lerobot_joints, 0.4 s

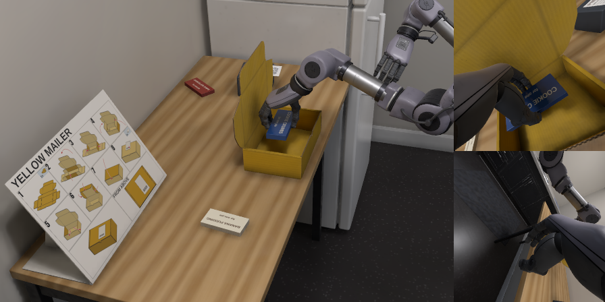R joints 17 -4 109 46 -110 -90, 486 -108 955, 33 20 -92, -30 95 10, 37, tips 15 21 124, 23 73 125, 5 73 126, -13 74 122, -34 74 109. L joints 33 -5 74 -15 -72 17, 660 255 947, 0 -1 -100, -97 -26 0, 52, tips 15 -12 125, 23 -79 126, 5 -79 125, -14 -79 122, -34 -74 110. Torso joints 592. Base. Camera -50 1441 1809, 50 -65 -57, -82 -57 -7
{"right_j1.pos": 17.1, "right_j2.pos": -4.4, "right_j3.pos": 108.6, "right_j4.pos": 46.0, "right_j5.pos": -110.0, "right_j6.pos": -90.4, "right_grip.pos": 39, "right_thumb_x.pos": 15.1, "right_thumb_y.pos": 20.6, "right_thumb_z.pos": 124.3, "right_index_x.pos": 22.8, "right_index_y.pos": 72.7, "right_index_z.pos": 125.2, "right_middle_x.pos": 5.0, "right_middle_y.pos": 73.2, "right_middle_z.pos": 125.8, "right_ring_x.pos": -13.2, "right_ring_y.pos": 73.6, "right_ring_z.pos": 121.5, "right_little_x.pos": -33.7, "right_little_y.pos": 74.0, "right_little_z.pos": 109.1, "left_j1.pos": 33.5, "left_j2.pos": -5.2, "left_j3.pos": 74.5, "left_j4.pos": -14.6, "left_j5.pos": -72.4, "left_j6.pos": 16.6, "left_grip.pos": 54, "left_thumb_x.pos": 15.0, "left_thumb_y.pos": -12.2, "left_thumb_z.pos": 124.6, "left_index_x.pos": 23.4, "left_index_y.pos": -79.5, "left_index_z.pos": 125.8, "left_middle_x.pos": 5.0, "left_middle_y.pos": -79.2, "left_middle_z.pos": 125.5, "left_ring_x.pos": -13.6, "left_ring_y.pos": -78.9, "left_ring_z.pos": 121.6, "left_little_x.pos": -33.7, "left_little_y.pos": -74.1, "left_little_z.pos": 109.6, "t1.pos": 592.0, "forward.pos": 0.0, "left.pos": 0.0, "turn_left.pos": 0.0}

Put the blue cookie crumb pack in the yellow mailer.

{"right_j1.pos": 17.1, "right_j2.pos": -4.4, "right_j3.pos": 108.5, "right_j4.pos": 46.0, "right_j5.pos": -110.0, "right_j6.pos": -90.4, "right_grip.pos": 39, "right_thumb_x.pos": 15.2, "right_thumb_y.pos": 20.3, "right_thumb_z.pos": 124.6, "right_index_x.pos": 23.1, "right_index_y.pos": 73.1, "right_index_z.pos": 125.2, "right_middle_x.pos": 5.0, "right_middle_y.pos": 73.8, "right_middle_z.pos": 125.7, "right_ring_x.pos": -13.2, "right_ring_y.pos": 73.5, "right_ring_z.pos": 121.5, "right_little_x.pos": -33.3, "right_little_y.pos": 73.9, "right_little_z.pos": 109.1, "left_j1.pos": 31.7, "left_j2.pos": -4.6, "left_j3.pos": 65.6, "left_j4.pos": -15.3, "left_j5.pos": -61.9, "left_j6.pos": 19.3, "left_grip.pos": 39, "left_thumb_x.pos": 15.6, "left_thumb_y.pos": -25.4, "left_thumb_z.pos": 123.6, "left_index_x.pos": 22.5, "left_index_y.pos": -72.5, "left_index_z.pos": 125.1, "left_middle_x.pos": 5.0, "left_middle_y.pos": -75.1, "left_middle_z.pos": 124.9, "left_ring_x.pos": -13.7, "left_ring_y.pos": -76.9, "left_ring_z.pos": 121.0, "left_little_x.pos": -34.0, "left_little_y.pos": -74.2, "left_little_z.pos": 109.6, "t1.pos": 592.1, "forward.pos": 0.0, "left.pos": 0.0, "turn_left.pos": 0.0}
